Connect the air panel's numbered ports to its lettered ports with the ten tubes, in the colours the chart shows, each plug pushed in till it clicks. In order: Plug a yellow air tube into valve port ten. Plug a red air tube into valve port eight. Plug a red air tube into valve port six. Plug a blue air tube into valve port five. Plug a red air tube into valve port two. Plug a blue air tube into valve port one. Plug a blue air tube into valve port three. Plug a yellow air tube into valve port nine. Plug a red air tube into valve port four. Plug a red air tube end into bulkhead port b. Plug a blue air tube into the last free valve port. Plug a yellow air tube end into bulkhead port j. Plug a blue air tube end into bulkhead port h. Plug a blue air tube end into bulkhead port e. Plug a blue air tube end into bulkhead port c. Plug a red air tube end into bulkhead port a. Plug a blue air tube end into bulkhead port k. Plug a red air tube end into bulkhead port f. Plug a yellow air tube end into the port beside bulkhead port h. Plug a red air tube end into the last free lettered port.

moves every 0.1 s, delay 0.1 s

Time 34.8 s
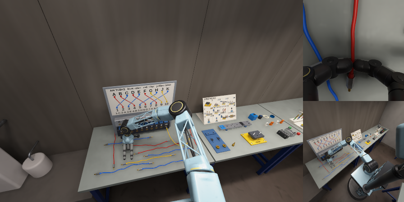C536 R452752415500600501505501400000t500487658i530623659m500508659r470623659e548623389 E491536

R501501500500500500500i500492506r500492506
Rt500516489i500492506m500476482r500492506
Ri500492506r500492506
Ri500492506r500492506
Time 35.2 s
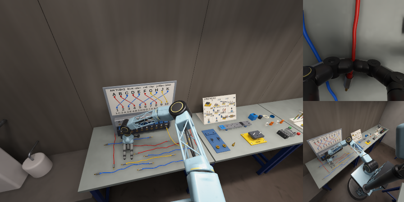C536 R453752415500600499505499400000t500489657i530619662m500507659r470618662e548624389 E491536

hold
R500501501i500492505r500492506
R500499501i500492505
R500495502i500492505r500492505
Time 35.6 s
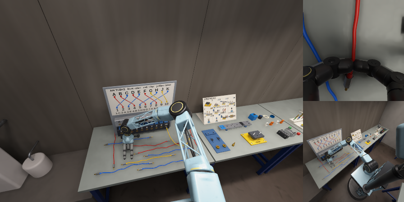C536 R453752415500600498505498400000t500489657i530616664m500507659r470616664e548624389 E491536

R500491502i500492505r500492505
R500487501i500492505r500492505
R500483500i500492505r500492505e504490499
R500482499i500493504r500492505
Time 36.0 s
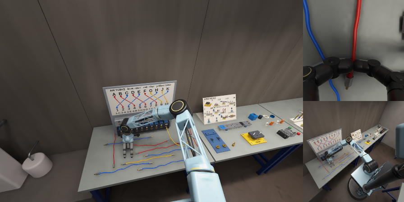C536 R453749415500600500505500400000t500489657i530607669m500507659r470607670e549620389 E491536

R500485500i500493504r500494503
R500490500i500493504
Ri500494503r500498501
R501499500r500497501
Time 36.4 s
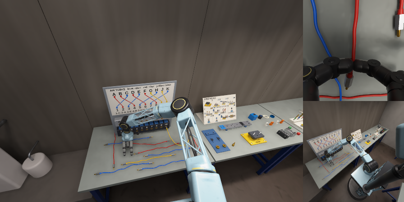C536 R453742415500600501505501400000t500489657i530599674m500507659r470599675e550617388 E491536

hold
hold
Rr500498501
R501496499
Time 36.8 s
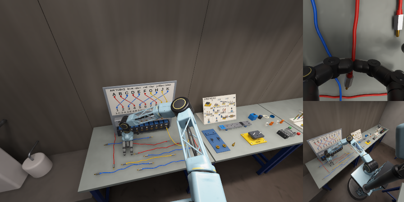C536 R453742415500600500505500400000t500489657i530595676m500507659r470596676e550616388 E491536

R504490498500501500500
R512480495500503500500
R523469489499505500500e527474494
R533460485498507501500e538469491
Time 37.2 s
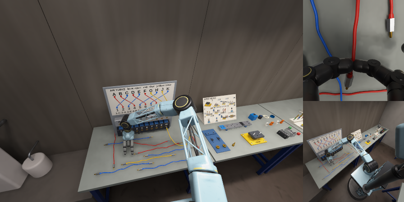C536 R456736413500600501502501400000t500489657i530595676m500507659r470594677e553612387 E491536

R540457482498508501500e544465487
R542456480498509501500e545462483
R543456479497510500500e545462479
R544456479497510500500e545463476
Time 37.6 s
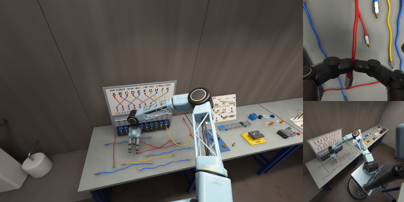C536 R473718405498600499489499401000t500489657i530595676m500507659r470594677e571597382 E491536

R545458479497510500500
R546458479497510501500
R546458479497510501500e546466464
R546459479497511501500e545469461
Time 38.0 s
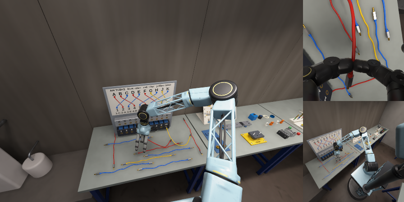C536 R492700396496600497475496403000t500489657i530595676m500507659r470594677e590580370 E491536

R545460480497511501500e543471458
R544462481497511501500e540473456
R543466483497512501500e538477456
R544470486497513501500
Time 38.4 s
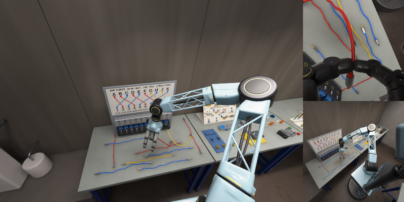C536 R511683388494600495459493409000t500489657i530595676m500507659r470594677e609566351 E491536

R547476492496517502500
R549483497496522504500
R540503510496525505500e527503473
R525529525497525504500e514518502
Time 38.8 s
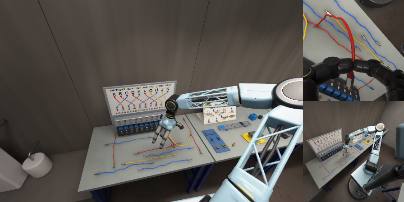C536 R530674385487599494436487424000t500489657i530595676m500507659r470594677e624559331 E491536

R507547536497522504500
R495553537498517503500
R490552535500514502500e488530539
R487552535501513502500e486532538
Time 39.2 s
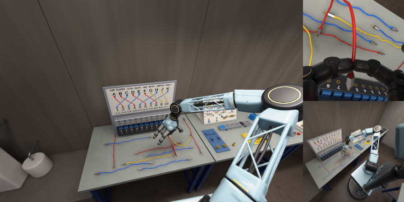C536 R533694399480598494417480447000t500489657i530595676m500507659r470594677e627569338 E491536

R486552537501513502500e485533537
R486552537501512502500
R486550538501511502500
R486549540502510502500e482538531
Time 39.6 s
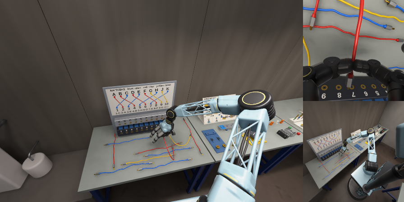C536 R527716415477597497410477464000t500489657i530595676m500507659r470594677e621584354 E491536

R487543539502509502500
R489536535502507502500
R492525528502504501500
R495515519
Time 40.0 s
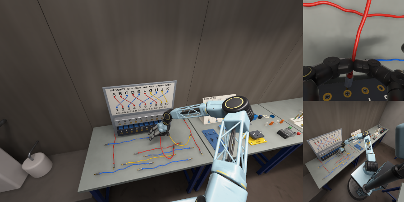C536 R522733430474597501407475475000t500489657i530595676m500507659r470594677e614600366 E491536

R497506511
hold
hold
hold
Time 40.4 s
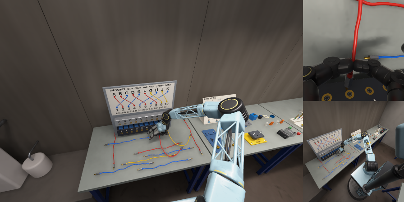C536 R521736434474597502406475475000t500489657i530595676m500507659r470594677e611604369 E491536

hold
hold
hold
R497500503
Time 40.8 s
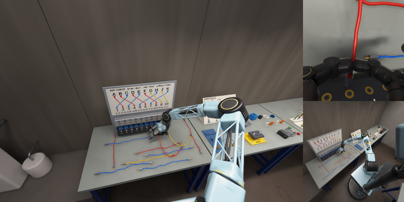C536 R521736434474597502406475475000t500489657i530595676m500507659r470594677e611604369 E491536

R495500507
R493500509
R494500509500501500500
R495502508e496507504
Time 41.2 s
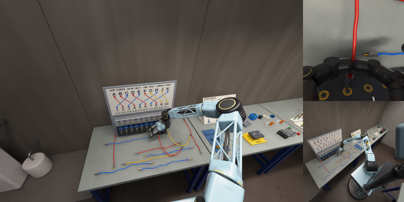C536 R519736437474597502406475475000t500489657i530595676m500507659r470594677e609605370 E491536

R496504508
R497504506
R498502505
R501499504
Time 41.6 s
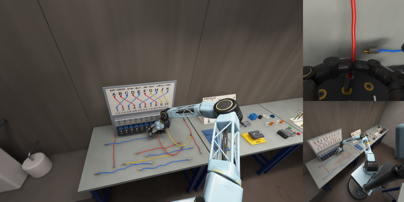C536 R517738440474597502406475476000t500489657i530595676m500507659r470594677e607608372 E491536

R504498504
R506497504
R505497503
R503498503
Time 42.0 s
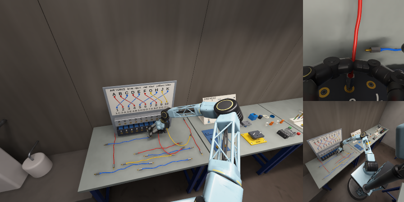C536 R519737441474597502406475476000t500489657i530595676m500507659r470594677e607608372 E491536

hold
hold
hold
R498499504
R496499507
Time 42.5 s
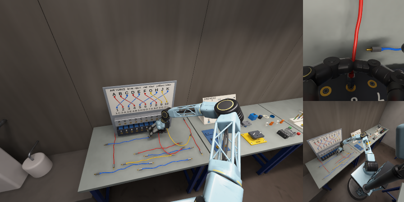C536 R519737441474597502406475476000t500489657i530595676m500507659r470594677e608608372 E491536

R496499510
R497499511
R498499512
R498499513m500475483
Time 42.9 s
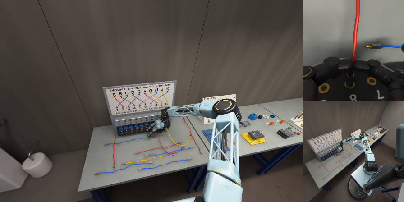C536 R518737444474597503406475476000t500489657i530595676m500507659r470594677e606609373 E491536

R498499512
R498499511
R499499511
hold
R499499510
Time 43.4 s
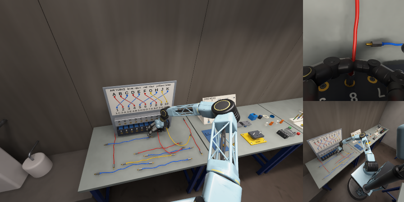C536 R518737446474597502406475476000t500489657i530595676m500507659r470594677e605610374 E491536

hold
R499499509t500515490m500476483
R500499505t500510493i500508496m500483488r500508496
R501499501t500498499i500520489m500500497r500517491e503502499
R501499499t500490502i500522487m500511501r500527482
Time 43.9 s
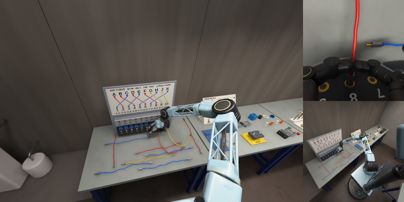C536 R518737445474597503406475476000t500489657i530599674m500507659r470598675e605609374 E491536

R501499499t500488501i500520487m500513501
R500499499t500489501i500513489m500511501r500514489
R500500497t500495500i500508493m500506501r500507494
Rt500499500m500501501
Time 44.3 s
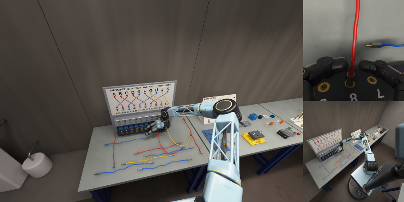C536 R518737443474596503406475476019t500478658i530622659m500520660r470622659e607609373 E491536

Rm500499500
hold
hold
R500493496500499500500
R500486490500496499500
